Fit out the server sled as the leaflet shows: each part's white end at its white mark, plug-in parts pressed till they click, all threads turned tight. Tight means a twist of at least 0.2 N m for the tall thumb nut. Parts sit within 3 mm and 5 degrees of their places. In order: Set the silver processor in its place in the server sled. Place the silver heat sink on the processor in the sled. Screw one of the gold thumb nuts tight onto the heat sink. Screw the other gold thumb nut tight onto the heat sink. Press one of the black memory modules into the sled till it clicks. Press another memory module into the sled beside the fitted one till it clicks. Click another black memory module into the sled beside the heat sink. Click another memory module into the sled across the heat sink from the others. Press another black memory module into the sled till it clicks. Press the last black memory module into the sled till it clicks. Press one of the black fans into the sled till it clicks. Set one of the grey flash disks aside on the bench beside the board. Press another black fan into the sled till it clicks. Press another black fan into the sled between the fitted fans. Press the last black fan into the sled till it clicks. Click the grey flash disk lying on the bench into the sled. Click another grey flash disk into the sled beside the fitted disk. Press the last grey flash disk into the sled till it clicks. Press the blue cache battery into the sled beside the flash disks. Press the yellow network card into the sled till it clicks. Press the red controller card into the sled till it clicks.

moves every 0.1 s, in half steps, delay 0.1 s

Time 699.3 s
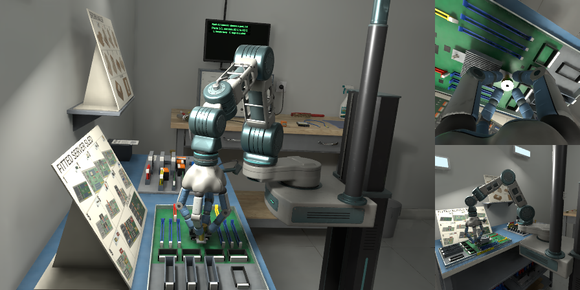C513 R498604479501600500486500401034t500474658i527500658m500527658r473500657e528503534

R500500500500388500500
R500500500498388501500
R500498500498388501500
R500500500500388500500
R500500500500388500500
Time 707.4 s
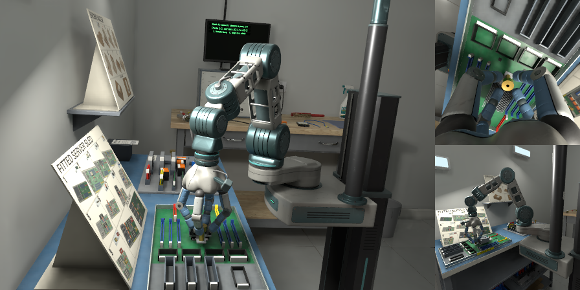C513 R499604479500600500401500513034t500474657i527500658m500527657r473500657e531501531

R500498500500388500500
R502500499500388500500
R500500500500388500500
R498500501499388498500
R500500500499388498500
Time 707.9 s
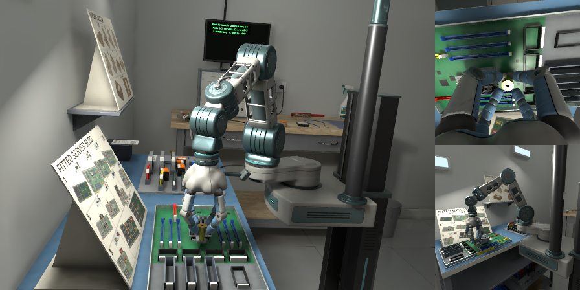C513 R498604479500600501439501421034t500474657i527500658m500527657r473500657e529502533

R500500500500388500500
R500500500500388500500
R500500500498388501500
R500500500498388499500
R501498502500388500500
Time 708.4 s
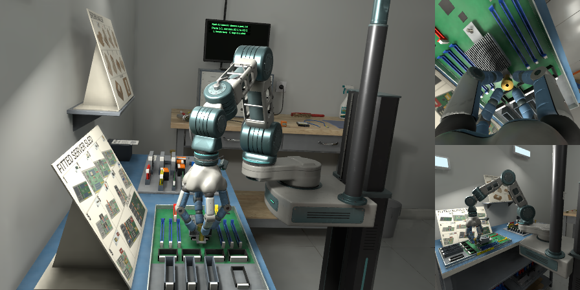C513 R498604479501600500547500412034t500474657i527500658m500527657r473500657e527504535

R500500500500388500500
R500500500500388500500
R498500501500390500500
R500498500498388499500
R502500501499388498500
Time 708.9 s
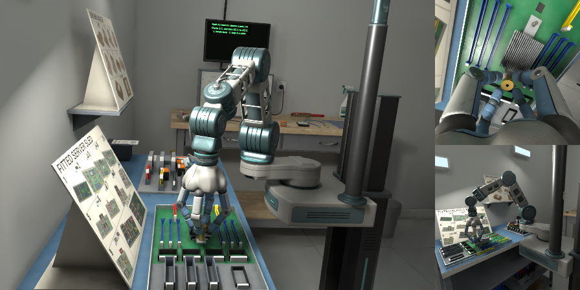C513 R498604479501600501600499495034t500474657i527500658m500527657r473500657e525505536

R501500502500388500500
R500500500498388501500
R500500500498412501500
R500500500500458500500
R499500498500490500500
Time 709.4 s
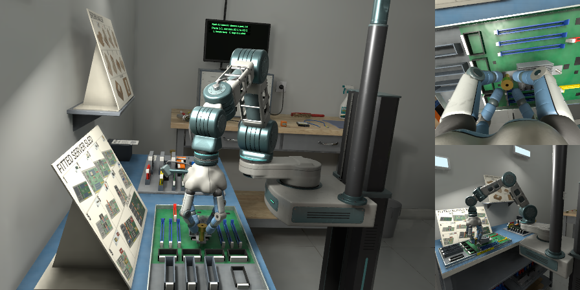C513 R498604479501600500565499576034t500474657i527500658m500527657r473500657e525506537

hold
hold
hold
hold
R501502502
hold
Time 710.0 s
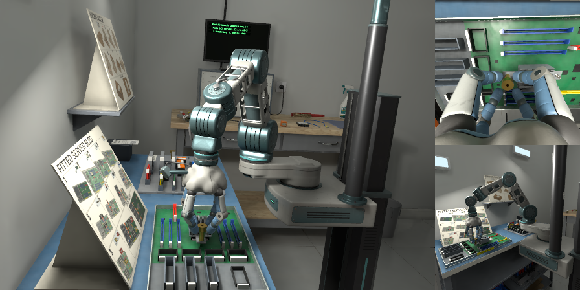C513 R498604479501600500564499576034t500474657i527500658m500527657r473500657e525506537

R500502500
hold
hold
R500500500500504500500t500505500i495500500m500496500r504500500
R500500500500510500500
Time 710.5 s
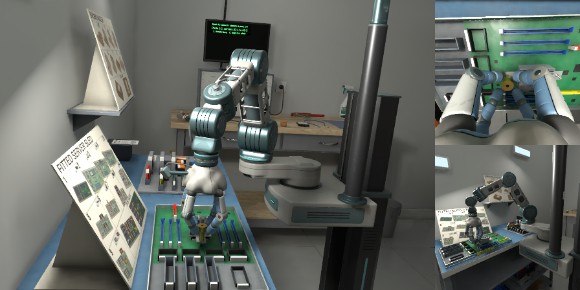C513 R498604479501600500565499576033t500475658i526500658m500526657r474500657e525506537

R500500500500522500500t500505500i495500500m500496500r504500500
R501498502500536500500t500505500i495500500m500496500r504500500
R501498502500556500500t500501500i495500500m500496500r504500500
R501500502500576500500i494500499m500496500r504500500
R500500500502596499500i500500499m500495500r499500500
